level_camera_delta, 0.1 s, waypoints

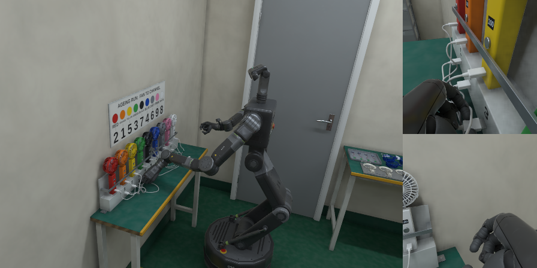R 57 862 2146, -74 67 -10, -42 -34 84, 9, tips 17 30 106, 18 64 108, 6 43 74, -10 40 66, -21 39 59. L -305 993 1582, -57 81 18, 29 0 96, 4, tips 17 -33 106, 19 -59 108, 6 -44 65, -10 -42 58, -22 -41 53. Base. Camera 1023, 3 38 92, 100 -7 0

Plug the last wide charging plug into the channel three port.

R500500500500500500501t500500500i500500500m499500500r500500500l501500499 L495499503504497499496t503482490i503518488m500500499r500500499l500500499 B500499500
